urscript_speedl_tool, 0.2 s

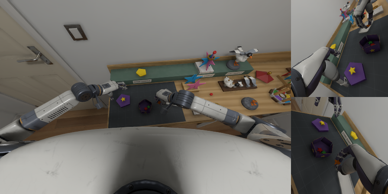R 94 584 267, -2 100 2, -63 -3 78, 11, tips 15 33 124, 24 59 125, 7 59 125, -10 42 57, -22 42 52. L -174 554 316, 18 97 16, -73 24 -64, 96, tips 15 12 123, 23 -105 125, 6 -106 125, -9 -40 66, -21 -39 59. Base. Head 0 62. Camera 670, 0 89 46, 100 0 0

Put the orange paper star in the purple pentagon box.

speedl(in_tool([0.186, 0.101, 0.002, 0.00, 0.00, -0.02]), a=5) # right
rq_move(255) # right
set_thumb([0.000, 0.000, 0.000]) # right
set_index([0.000, 0.000, 0.000]) # right
set_middle([0.000, 0.000, 0.000]) # right
set_ring([0.000, 0.000, 0.000]) # right
set_little([0.000, 0.000, 0.000]) # right
speedl(in_tool([0.000, 0.000, 0.000, 0.00, 0.00, 0.00]), a=5) # left
rq_move(0) # left
set_thumb([0.000, 0.000, 0.000]) # left
set_index([0.000, 0.000, 0.000]) # left
set_middle([0.000, 0.000, 0.000]) # left
set_ring([0.000, 0.000, 0.000]) # left
set_little([0.000, 0.000, 0.000]) # left
set_base([0.000, 0.000, 0.00])
set_head([0.00, 0.00])
